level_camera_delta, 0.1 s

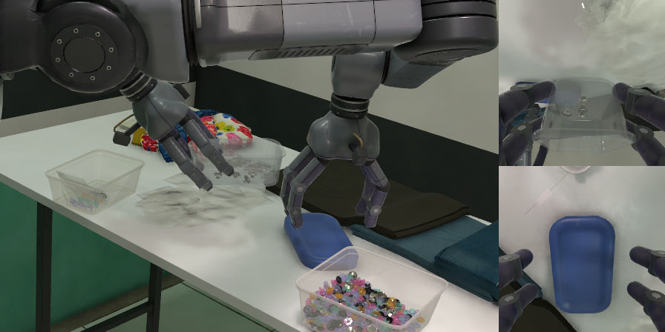R 191 546 1258, -1 100 6, -97 0 -22, 106, tips 22 -63 176, 22 62 176, -22 63 176, -22 -62 176. L -14 512 1330, 66 73 15, -22 0 98, 60, tips 22 41 175, 22 -38 175, -22 -44 175, -22 47 175. Camera 626, 4 36 93, 99 -10 0

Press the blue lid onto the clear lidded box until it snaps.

R500505500500500500501t500500500i500500500m500499500r500500500 L500500500500500500485t499477495i503538487m503542487r503456486
